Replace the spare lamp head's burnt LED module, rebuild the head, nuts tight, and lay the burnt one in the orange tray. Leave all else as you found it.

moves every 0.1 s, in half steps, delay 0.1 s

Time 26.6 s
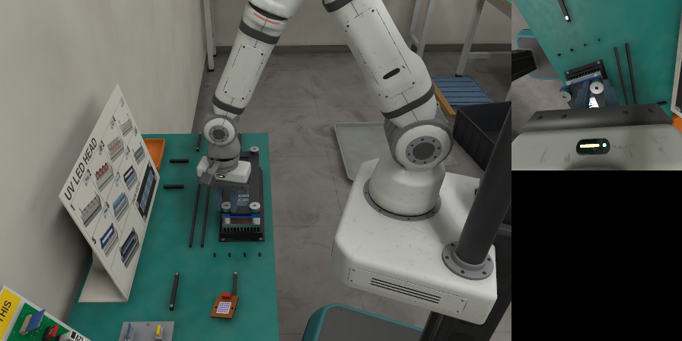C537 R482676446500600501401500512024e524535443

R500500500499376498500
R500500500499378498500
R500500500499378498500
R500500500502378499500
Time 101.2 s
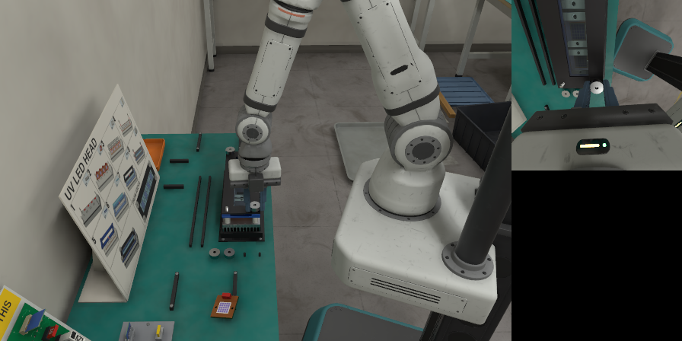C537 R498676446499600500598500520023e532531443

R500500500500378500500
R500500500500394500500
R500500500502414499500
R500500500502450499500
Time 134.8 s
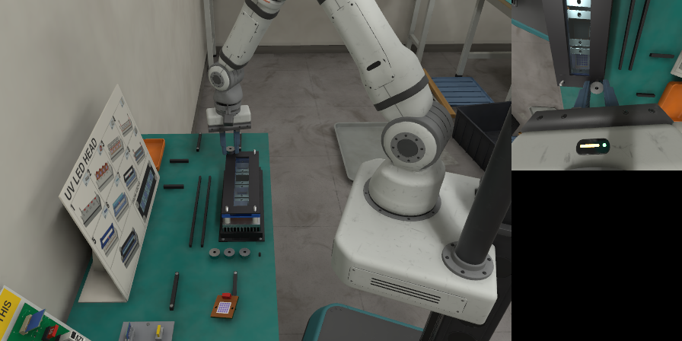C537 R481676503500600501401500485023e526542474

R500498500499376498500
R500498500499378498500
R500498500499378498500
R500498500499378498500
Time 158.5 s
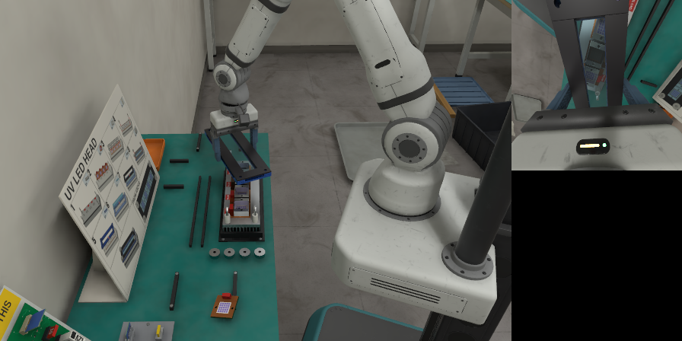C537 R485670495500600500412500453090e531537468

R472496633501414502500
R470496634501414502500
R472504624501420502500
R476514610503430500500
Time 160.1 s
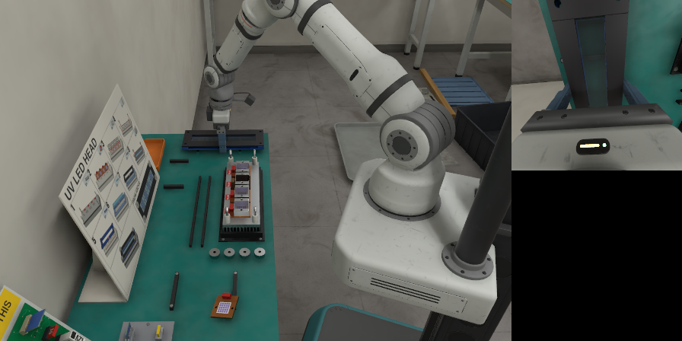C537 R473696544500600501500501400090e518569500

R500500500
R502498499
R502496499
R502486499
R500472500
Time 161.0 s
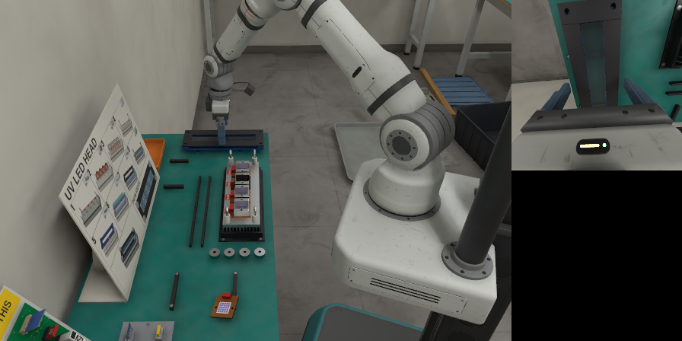C537 R473685544500600501500501400102e521562497

R512438450500538500500
R518462426499554498500
R524482403499570498500
R527492384500580500500
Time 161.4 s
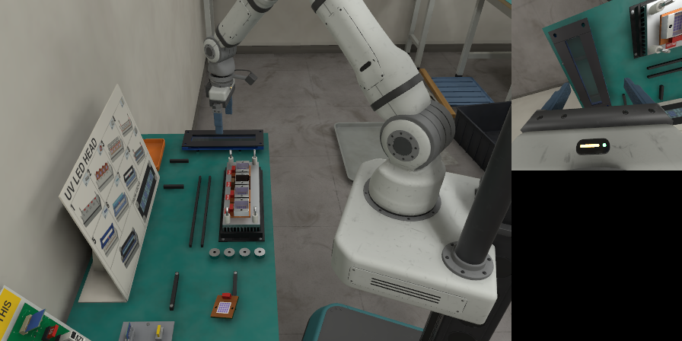C537 R476672534500600501474501403102e526550488

R531498376500586500500
R531500376500588500500
R530500379498588501500
R529500380498584501500
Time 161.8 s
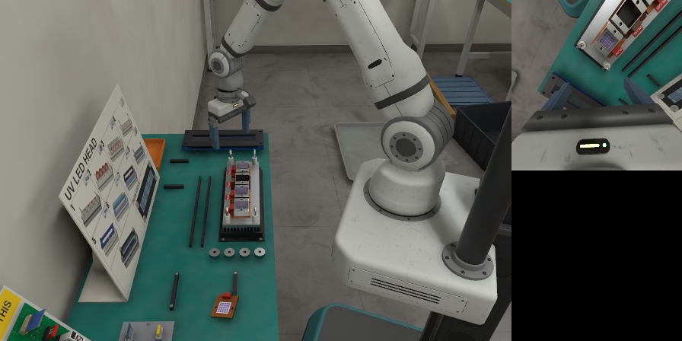C537 R482671508500600501423501436102e529540475

R526500393500576500500
R522500412499566498500
R514500440497548500500
R508500464498528501500
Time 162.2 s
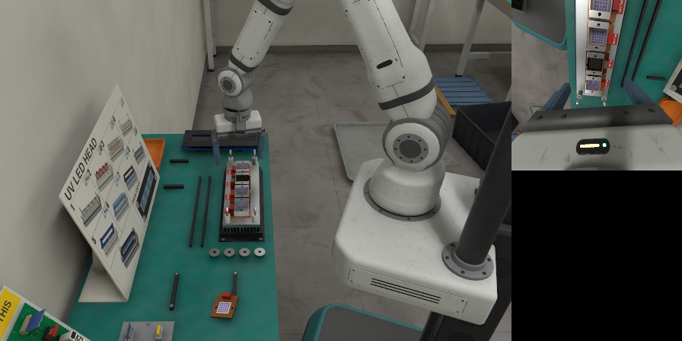C537 R488672486500600501401500486102e532534463

R504500483500512500500
R500498494500504500500
hold
hold
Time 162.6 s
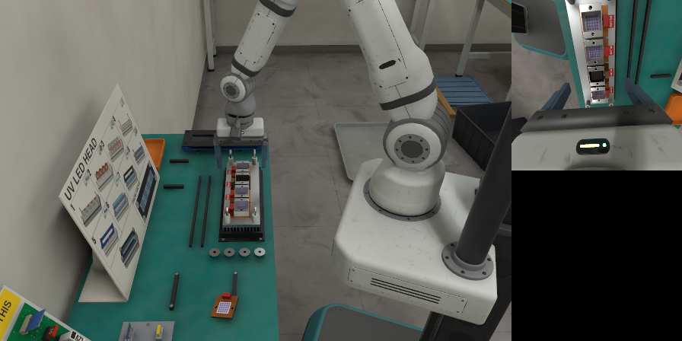C537 R490671481500600501400500499102e533533460

hold
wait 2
R500512500500502500460
R500526500500502500460
R500540500500500500460
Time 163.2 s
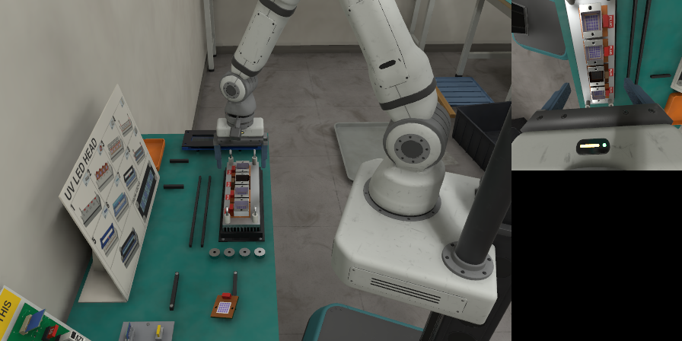C537 R490672481500600501400500499102e532534461

R500548500
R503540500500500500460
R503526500500500500463
R500512500
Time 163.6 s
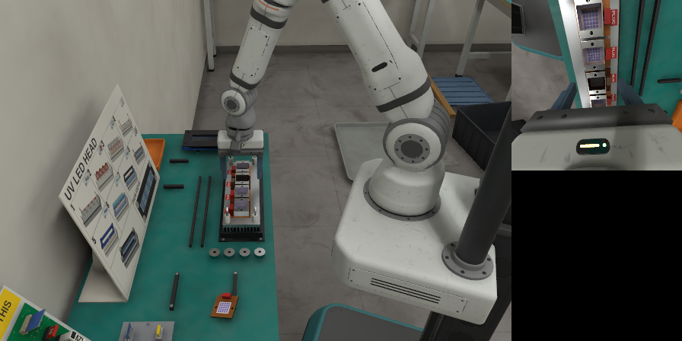C537 R490681481500600501400500500074e526539464

hold
hold
hold
hold
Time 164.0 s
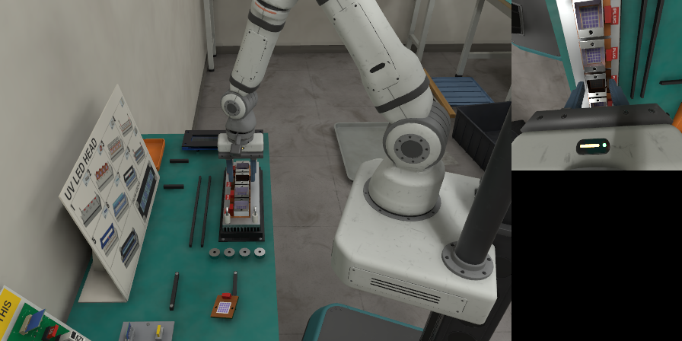C537 R490683481500600501400500500046e524540465

R500500500500500500496
hold
R500500500500500500496
R502500499500500500496
R502498499500500500496
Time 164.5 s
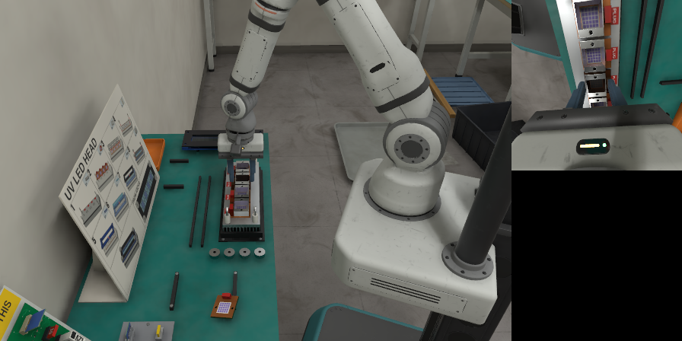C537 R490683481500600501400500500042e524540465

hold
R500500500500500500496
hold
R500500500500500500496
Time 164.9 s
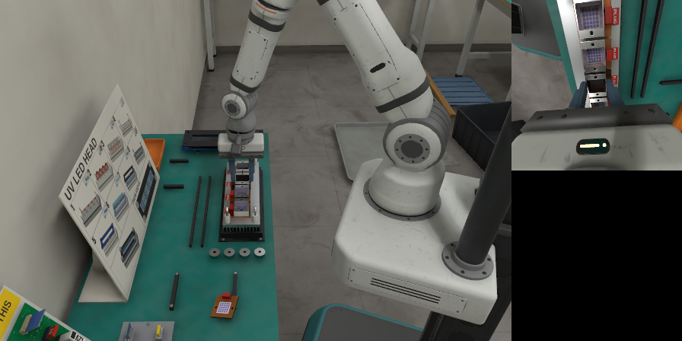C537 R490682481500600501400500500036e525539465

hold
R500496500500500500496
R500486500500500500505
R500478500
R500472500
R493478501
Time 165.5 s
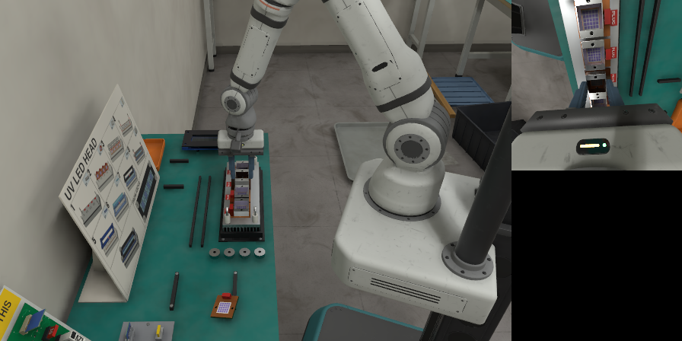C537 R490679481500600501400500500035e526538464

R480488501
R459498501
R430500502
R413506501
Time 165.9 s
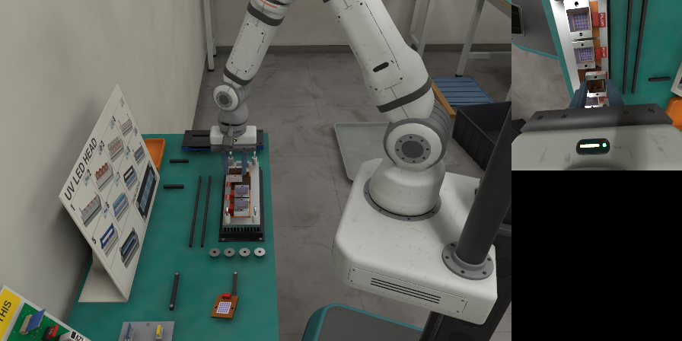C537 R484677481500600501400500500035e526538463

R405514500
R421530500
R445548500
R472554501
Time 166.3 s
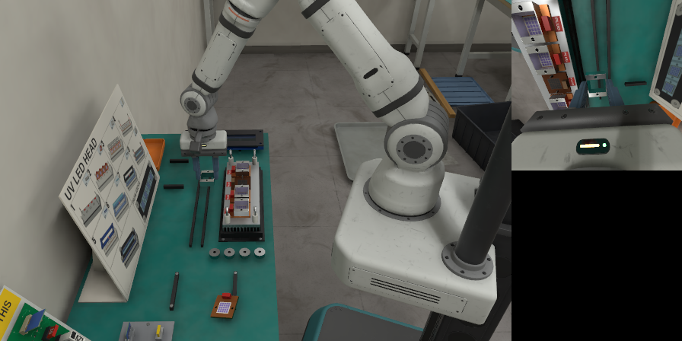C537 R466682481500600501400500500035e516545463

R490548501
R498536501
R500524500
R500514500
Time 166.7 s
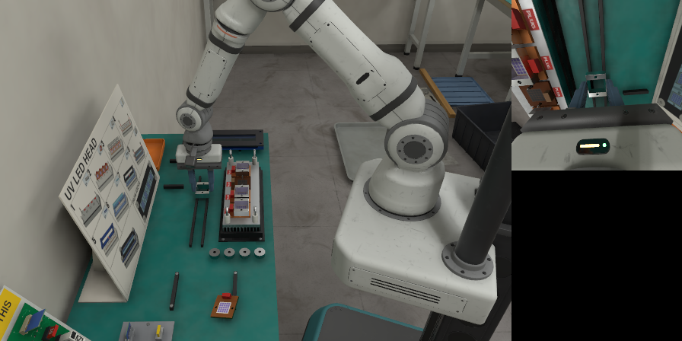C537 R463691481500600501400500500035e509553465

hold
hold
R502502499500500500527
R502500499
hold
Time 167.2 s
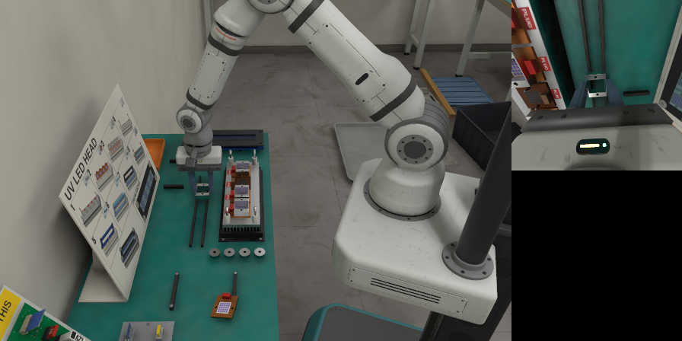C537 R463692481500600500400500500039e508554465

R500494500
R500486500
R500474500
R500456500
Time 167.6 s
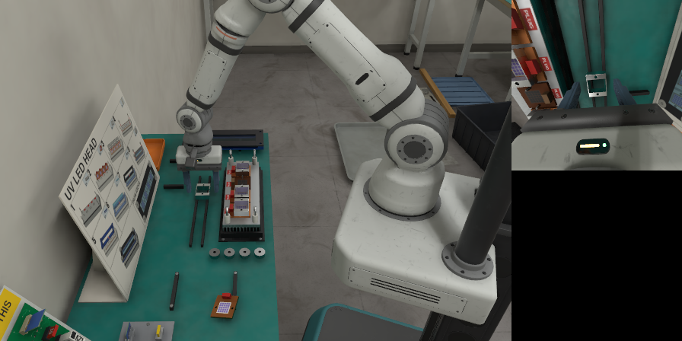C537 R463691481500600500400500500062e508553465

R503444500
R513450500
R528466499
R554484501
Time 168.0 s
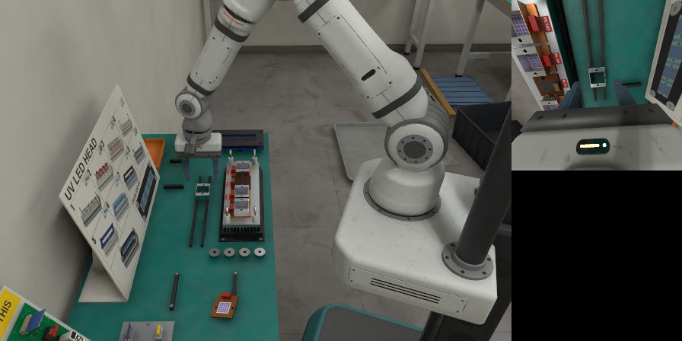C537 R464681481500600501400500500062e514547463

R578494499
R591498498
R587500499
R565508499
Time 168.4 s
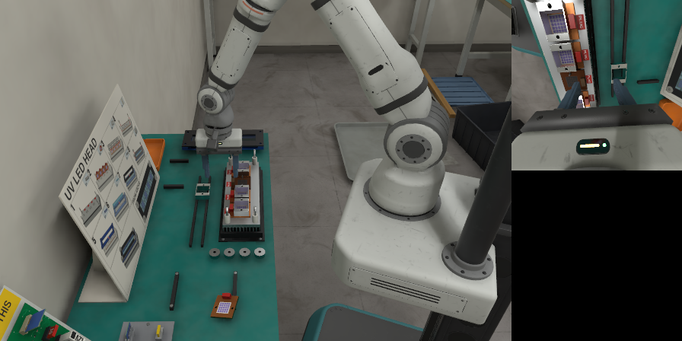C537 R479679481499600501400499500062e522540463

R541516499
R518526500
R506530500
R500526500
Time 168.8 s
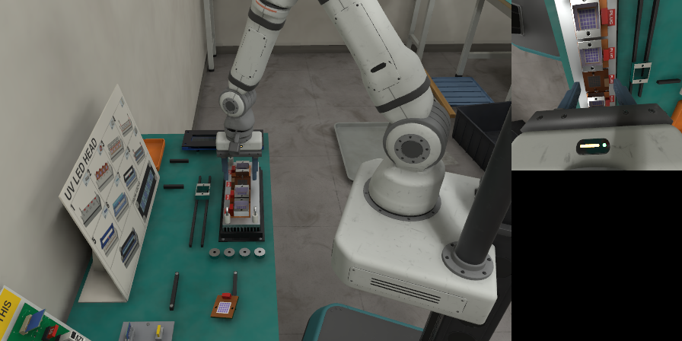C537 R489682481499600501400499500062e524540464

R497518500
R500510500
hold
hold
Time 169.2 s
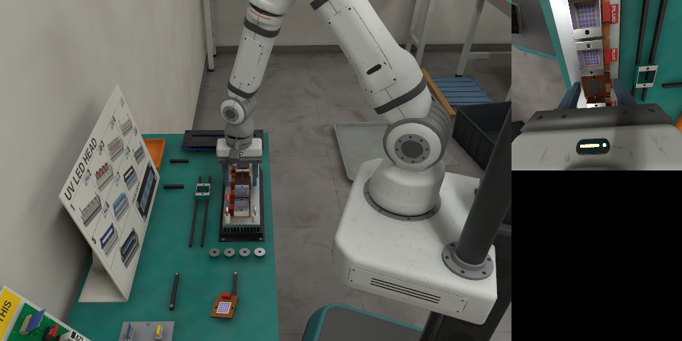C537 R489686481500600500400500500062e521542466

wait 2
R500500500500500500496
hold
R500500500500500500496
R500500500500500500496
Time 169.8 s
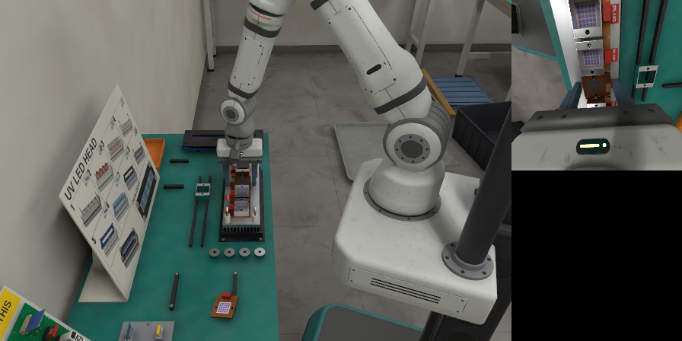C537 R489686481500600500400500500058e521542466

hold
R500500500500500500496
hold
R500500500500500500496
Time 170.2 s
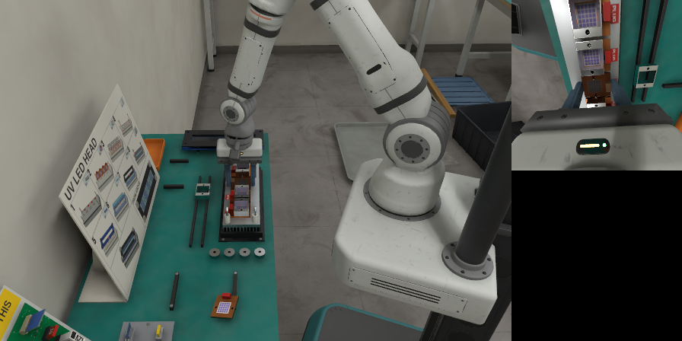C537 R489686481500600500400500500052e521542466

hold
R500500500500500500496
R500494500500500500505
R500482500
R500460500
R500434500
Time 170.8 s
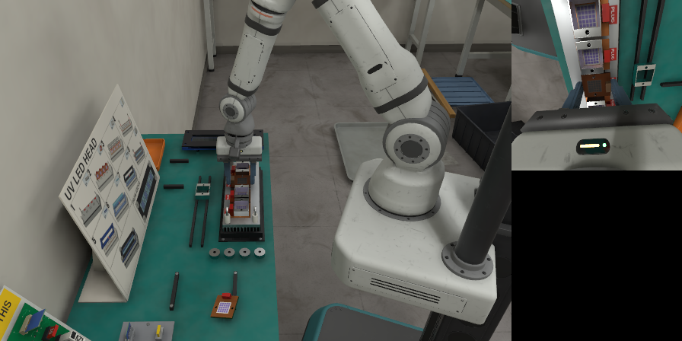C537 R489684481500600500400500500052e522541465

R500428500
R502444499
R497468505499496498500
R489486518499490498500
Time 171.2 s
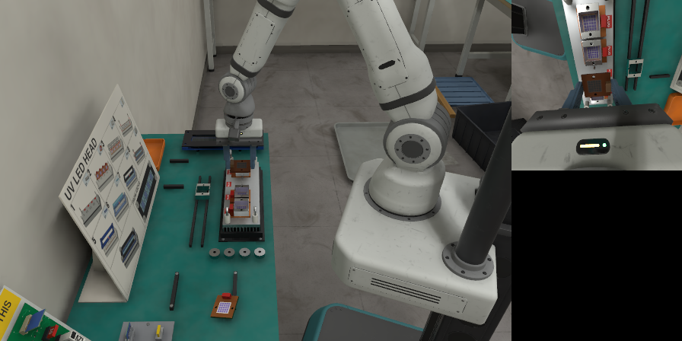C537 R489672481499600500400499500051e532534461

R474496541500480500500
R458500565500466500500
R438500585500450500500
R420500598500436500500
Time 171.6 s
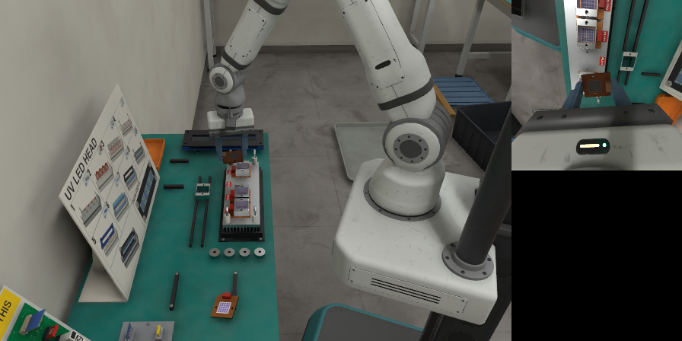C537 R482670491500600500402500480051e530536464

R407500601501428502500
R401500596501426502500
R393500587501424502500
R386500577501424502500
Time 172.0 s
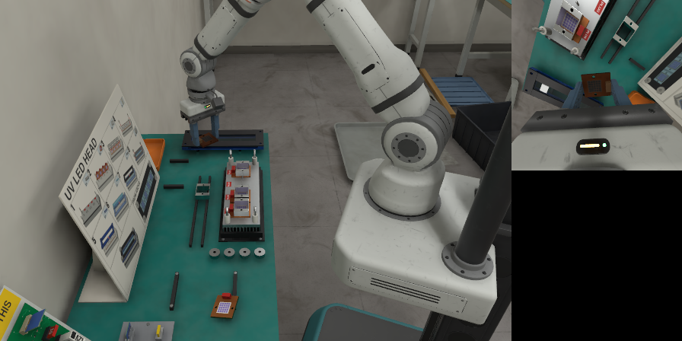C537 R462670511500600500425500434051e520547475

R379500565501424502500
R373500554501426502500
R375500542501432502500
R387500528501442502500
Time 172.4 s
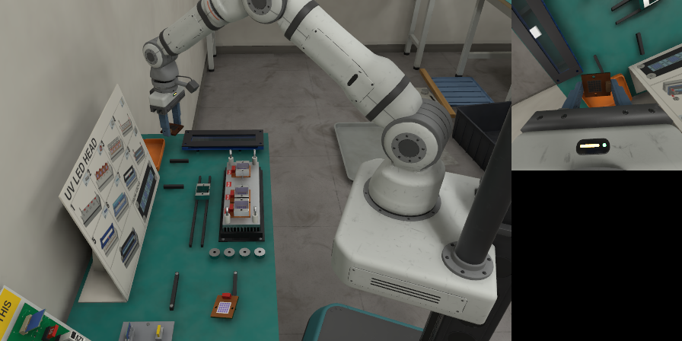C537 R436670525500600500471500404051e507565483

R411506516501456502500
R440518507500470500500
R467540502500484500500
R487564500
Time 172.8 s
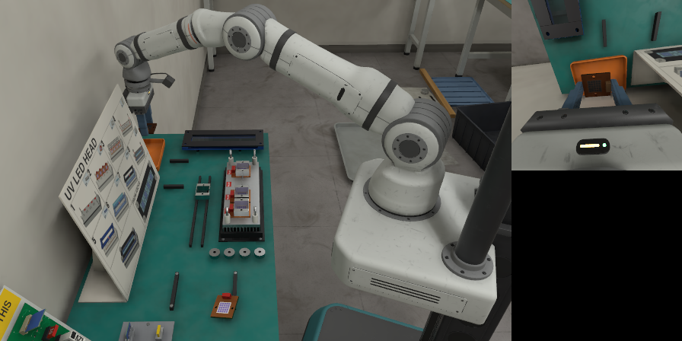C537 R419673528501600500499500400051e497585485

R497566500
R500550500
R500528500
R502512499
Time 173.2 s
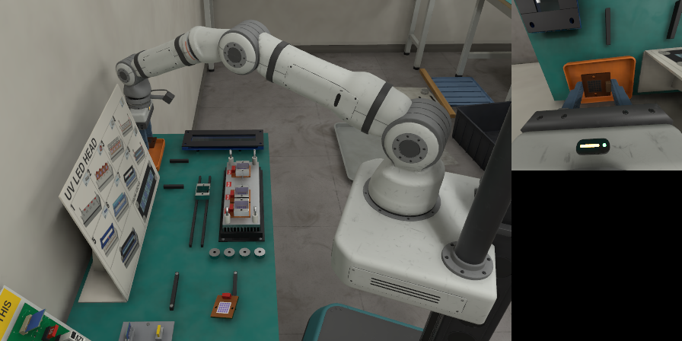C537 R418686528500600500500500400051e494594486

hold
hold
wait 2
R497498503500496500500
R494498505500494500500
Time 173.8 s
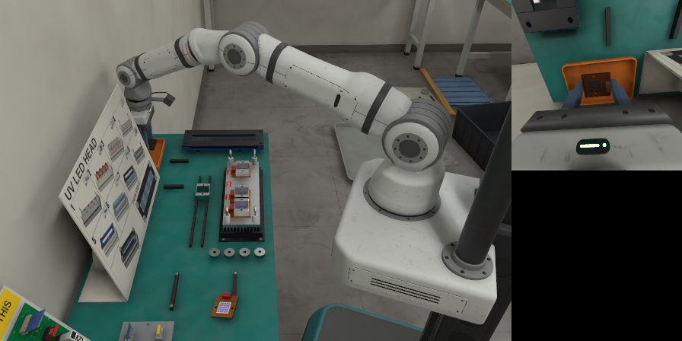C537 R418687528500600500500500400051e494595486

R491500508500494500500
R492502507500494500500
R495512504
R497524503
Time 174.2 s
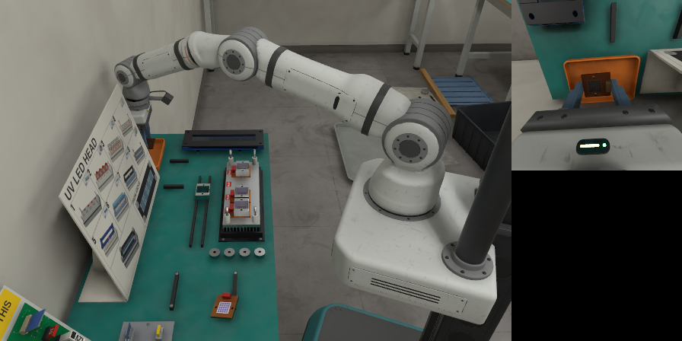C537 R416687529500600500505500400051e493598487

R500538500
R500542500
R500532500
R502520499
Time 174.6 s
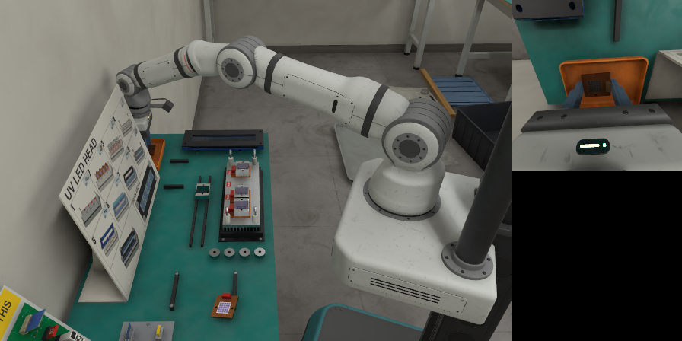C537 R416693529500600500505500400051e492604487

R502508499
hold
hold
R500502500500500500512
R500500500
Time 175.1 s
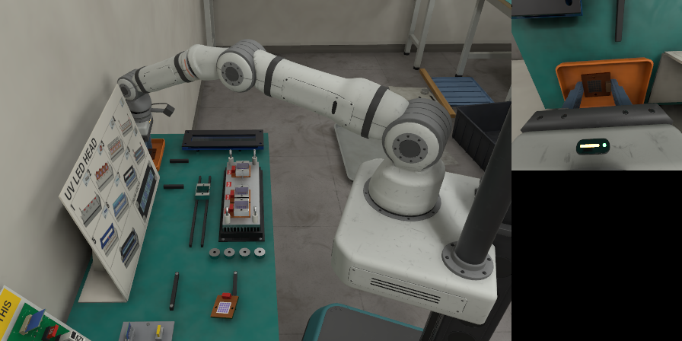C537 R416696529500600500505500400051e492605487

R500498500
R500496500
R500486500
R500472500
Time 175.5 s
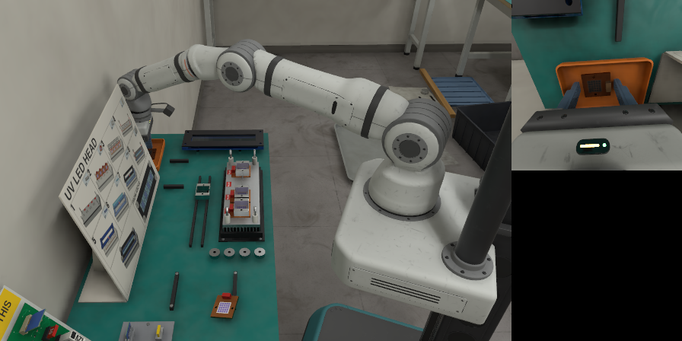C537 R416696529500600500505500400063e492605487

R500452500
R504438499
R516446497
R532464494
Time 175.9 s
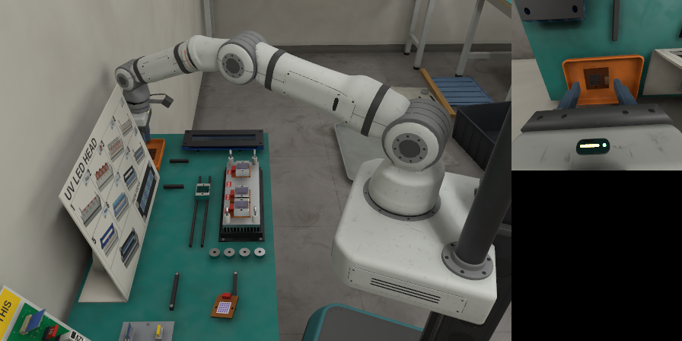C537 R416689529500600500505500400063e493599487

R557482483500502500500
R580492468500504500500
R598496442500506500500
R602498420500508500500
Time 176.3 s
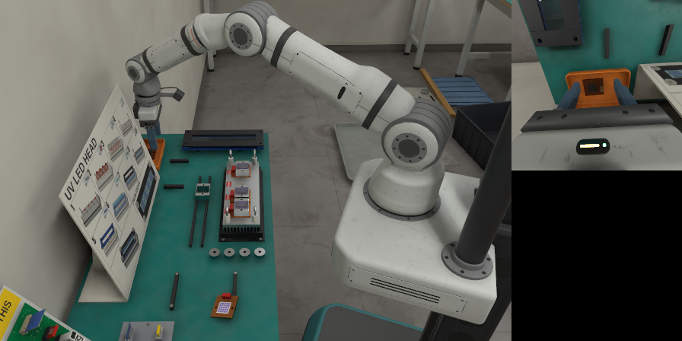C537 R427683526500600501504501400063e499581485

R597500401499508498500
R588500390499510498500
R575502382499512498500
R567500376499512498500
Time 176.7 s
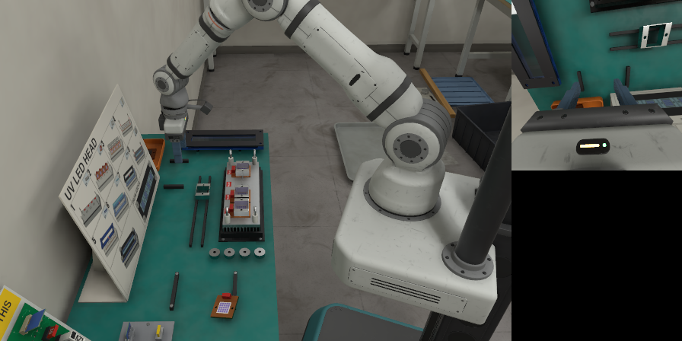C537 R448682507499600501497501400063e508560476

R559500373499514498500
R554500372499516498500
R548502369499516498500
R544500367499516498500
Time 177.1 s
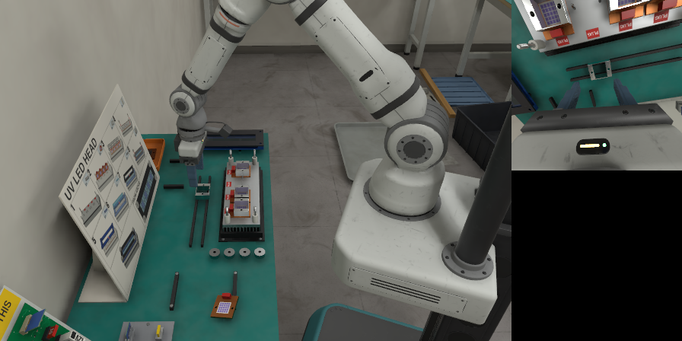C537 R461682480499600501487501401063e512548462

R540500365499518498500
R537500365499518498500
R533500363499514498500
R530500363500512500500
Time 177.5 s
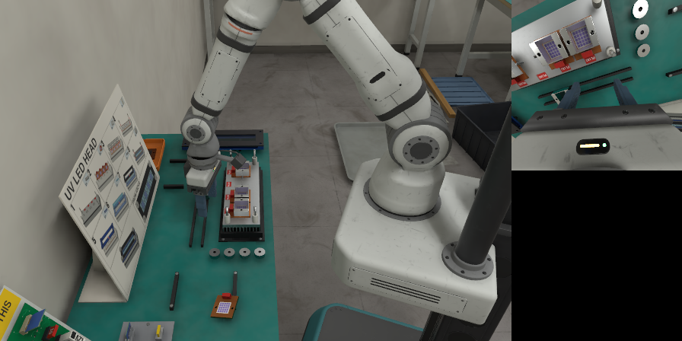C537 R469682456499600501476501403063e515543447

R527500363500512500500
R527502363497512500500
R524502363497510500500
R522500363499508498500
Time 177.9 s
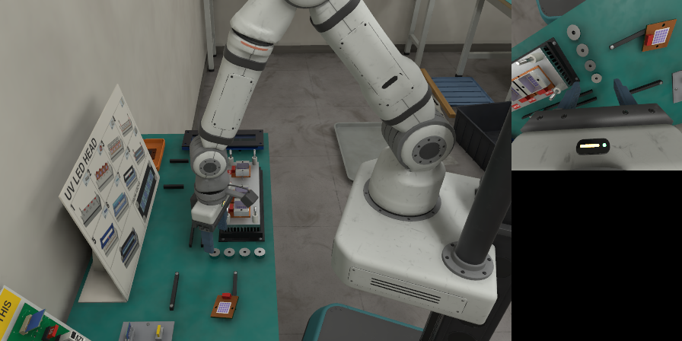C537 R477682424499600501466501406063e518541430

R518500374
R515502392497504500500
R509508424
R504514452500502500500
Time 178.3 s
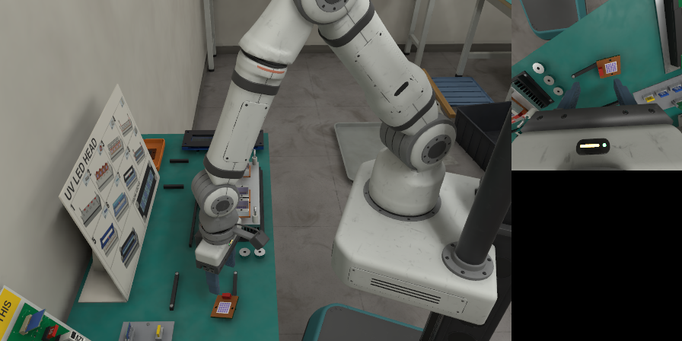C537 R482683398500600501462500408063e521542415

R502518477
R501518492
hold
R498504501
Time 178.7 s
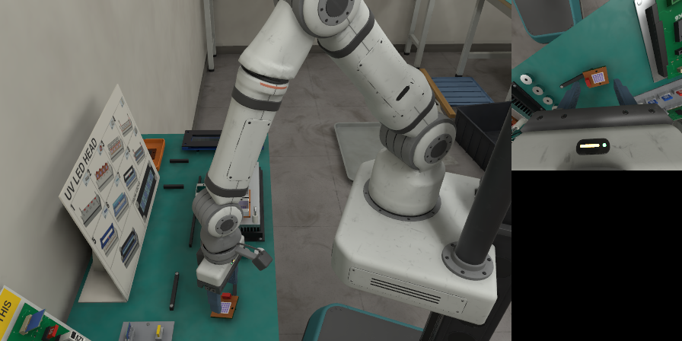C537 R483686392500600501461501408063e519544410

hold
hold
hold
R497500500498496494500
R496502501497492487500
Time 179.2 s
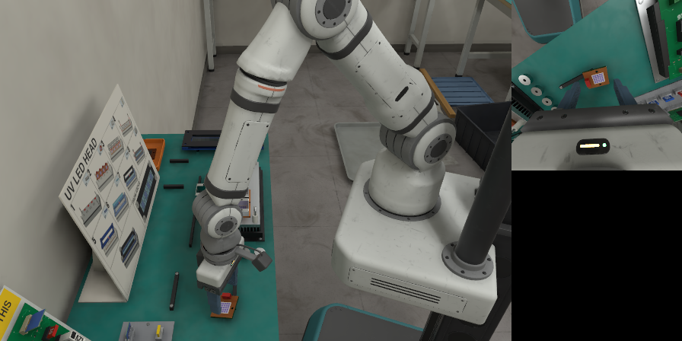C537 R482687392500600501461500408063e519545410

R491502502498486476500
R490504501497480469500
R494512500498482473500
R501522502500488482500
